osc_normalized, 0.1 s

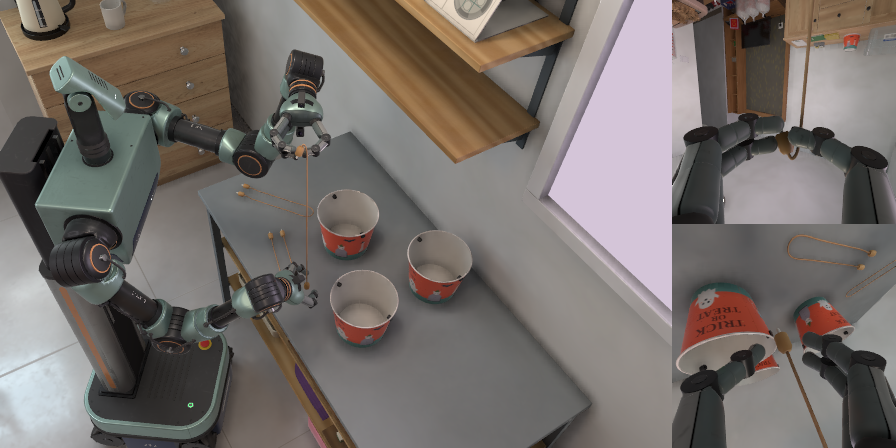R 544 -86 211, 35 62 -71, -62 71 32, 38, tips 0 -28 145, 12 27 146, -12 27 146. L 524 -84 663, 7 -98 -18, 100 7 0, 6, tips 0 13 130, 12 -8 130, -12 -13 131. Base. Camera 637 -1000 1576, -2 63 -77, 100 8 4

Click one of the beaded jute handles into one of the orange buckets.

[0.000, 0.000, 0.000, 0.000, 0.000, 0.000, 0.55, 0.000, 0.016, 0.000, 0.000, -0.016, 0.000, 0.000, -0.016, 0.000, 0.000, 0.000, 0.000, 0.000, 0.000, 0.000, 1.00, 0.000, 0.000, 0.000, 0.000, 0.000, 0.000, 0.000, 0.000, 0.000, 0.000, 0.000, 0.000]
